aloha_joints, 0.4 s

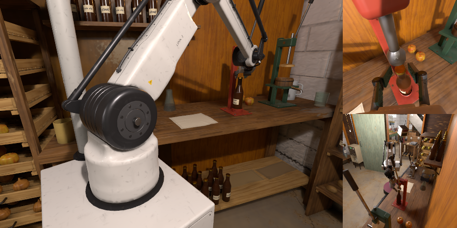R joints -9 44 120 46 46 124, 937 277 248, 60 62 -50, 72 -69 0, 44. Torso joints 362. Base. Camera -93 -370 378, 56 77 -32, 80 -59 -2
[-0.159, 0.767, 2.096, 0.805, 0.806, 2.157, 0.35, 0.362, 0.000, 0.000, 0.000]

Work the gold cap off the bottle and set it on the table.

[-0.165, 0.776, 2.088, 0.801, 0.802, 2.163, 0.19, 0.362, 0.000, 0.000, 0.000]
